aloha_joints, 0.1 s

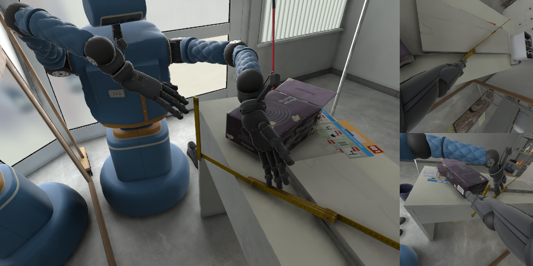R joints 154 2 -129 73 -7 50 163, 589 92 892, -36 10 -93, 50 86 -10, 29, tips 61 102 74, 33 142 97, 6 152 103, -22 144 98. L joints 123 35 -100 56 90 -43 141, 908 283 877, 74 -64 -23, -27 -59 76, 26, tips 58 -103 74, 33 -139 101, 6 -152 101, -22 -144 94. Torso joints 86. Camera 1303 61 1264, -80 19 -57, 25 97 -2
[2.149, 0.607, -1.742, 0.969, 1.568, -0.753, 2.455, 0.28, 0.058, -0.103, 0.074, 0.033, -0.139, 0.101, 0.006, -0.152, 0.101, -0.022, -0.144, 0.094, 2.688, 0.027, -2.258, 1.279, -0.127, 0.875, 2.849, 0.30, 0.061, 0.102, 0.074, 0.033, 0.142, 0.097, 0.006, 0.152, 0.103, -0.022, 0.144, 0.098, 0.086]

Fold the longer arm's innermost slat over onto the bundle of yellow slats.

[2.143, 0.610, -1.740, 0.970, 1.571, -0.749, 2.455, 0.28, 0.057, -0.103, 0.074, 0.034, -0.142, 0.097, 0.006, -0.153, 0.101, -0.022, -0.148, 0.090, 2.686, 0.021, -2.257, 1.273, -0.127, 0.876, 2.851, 0.30, 0.059, 0.103, 0.074, 0.033, 0.142, 0.097, 0.006, 0.153, 0.102, -0.022, 0.144, 0.098, 0.086]
